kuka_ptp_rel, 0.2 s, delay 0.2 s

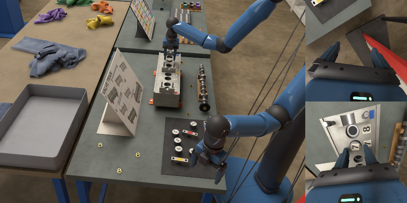R joints 44 23 81 0 -104 -114, 435 -555 143, 0 0 -100, -94 33 0, 46. L joints 15 27 85 0 -112 18, 573 348 208, 2 0 -100, -55 83 -1, 94. Torso joints 806. Base. Camera 947 931 1057, -21 -75 -63, -97 24 4

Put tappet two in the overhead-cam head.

R: PTP_REL {A1 -4.84, A2 -3.47, A3 10.07, A4 0.06, A5 -2.99, A6 7.53}
L: PTP_REL {A1 -0.09, A2 -0.06, A3 0.17, A4 -0.05, A5 -0.09, A6 0.07}
